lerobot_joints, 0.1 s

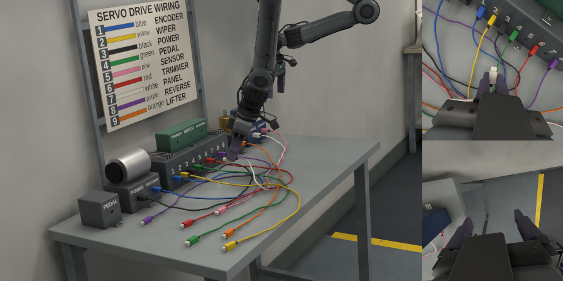R joints -39 4 -6 121 12 -76 13, 221 -238 957, 9 -2 -100, -29 -96 -1, 94. L joints 3 75 -78 103 13 -28 85, 242 439 908, 42 4 -91, 8 -100 -1, 17. Torso joints 689. Base. Camera -197 2014 1411, 29 -92 -27, -96 -27 -11
{"right_j1.pos": -38.9, "right_j2.pos": 4.0, "right_j3.pos": -6.4, "right_j4.pos": 120.7, "right_j5.pos": 11.5, "right_j6.pos": -76.2, "right_j7.pos": 13.3, "right_grip.pos": 100, "left_j1.pos": 2.5, "left_j2.pos": 75.3, "left_j3.pos": -78.4, "left_j4.pos": 102.7, "left_j5.pos": 12.8, "left_j6.pos": -28.3, "left_j7.pos": 85.4, "left_grip.pos": 18, "t1.pos": 688.6, "forward.pos": 0.0, "left.pos": 0.0, "turn_left.pos": 0.0}

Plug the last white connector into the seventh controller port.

{"right_j1.pos": -38.9, "right_j2.pos": 3.9, "right_j3.pos": -6.4, "right_j4.pos": 120.7, "right_j5.pos": 11.5, "right_j6.pos": -76.2, "right_j7.pos": 13.2, "right_grip.pos": 100, "left_j1.pos": 3.3, "left_j2.pos": 72.5, "left_j3.pos": -78.7, "left_j4.pos": 104.2, "left_j5.pos": 12.5, "left_j6.pos": -28.4, "left_j7.pos": 76.8, "left_grip.pos": 0, "t1.pos": 688.6, "forward.pos": -0.1, "left.pos": 0.0, "turn_left.pos": 0.0}
